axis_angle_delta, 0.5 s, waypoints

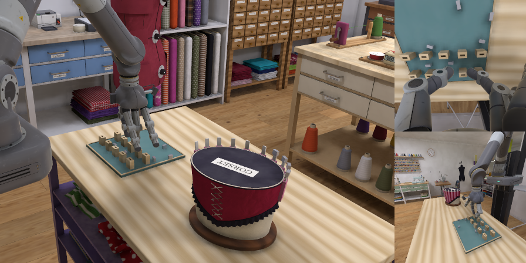R 566 221 876, 0 -1 -100, -20 -98 1, 26, tips 0 -26 176, 30 125 157, 0 24 178, -30 122 159. Base. Camera -201 -898 1520, 63 65 -42, 73 -68 4

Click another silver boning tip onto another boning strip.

position: -0.5 2.8 -2.6; rotation: 0.04 -0.14 -0.99 3.6; gripper: 2.6; thumb: 0.0 0.0 0.0; index: 0.0 0.0 0.0; middle: 0.0 0.0 0.0; ring: 0.0 0.3 -0.3
base: 0.0 0.0 0.0
